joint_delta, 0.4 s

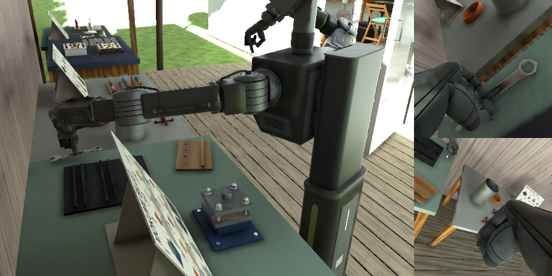R joints 119 73 -80 130 107 -78 23, 378 -198 313, 0 0 -100, 77 64 0, 0, tips 18 37 68, 14 40 105, 5 37 63, -8 34 55, -18 32 50. L joints 84 56 -102 50 120 -48 -41, 612 465 22, -8 4 -100, -91 41 9, 2, tips 16 -28 91, 16 -48 92, 5 -38 53, -8 -36 47, -18 -35 43. Torso joints 688. Base. Camera -508 971 619, 63 -65 -42, -72 -70 0

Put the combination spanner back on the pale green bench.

Rt501501501i500500500m500500500r500500500l500500500 L465490515481514518482498t501496497i500504499m500500501r500500501l501501502
